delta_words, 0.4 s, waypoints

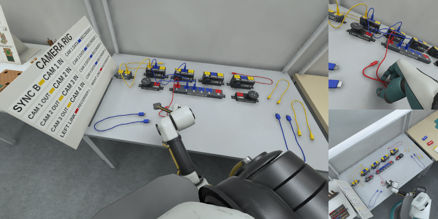R 50 603 402, -24 97 9, 32 -1 95, 12, tips 15 28 124, 15 66 125, 7 44 74, -10 40 66, -22 40 58. Base. Head -29 50. Camera 1403, 2 80 60, 100 -3 0

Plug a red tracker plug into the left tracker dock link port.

R up 4t500499500i500499500m500500501r500500500l500499501 B500500500
